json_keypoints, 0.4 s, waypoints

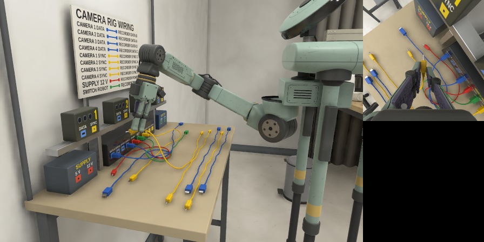R 704 216 162, 17 23 -96, 81 -58 0, 13. Base. Camera 336 999 381, 25 -94 -23, -97 -26 0
{"arm": {"points": [683.9, 187.9, 277.5, 690.4, 225.4, 162.5, 717.2, 206.1, 162.4]}, "base": [0.0, 0.0, 0.000]}

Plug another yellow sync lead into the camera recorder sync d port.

{"arm": {"points": [678.7, 50.1, 276.0, 699.0, 78.3, 160.7, 711.5, 62.4, 160.8]}}
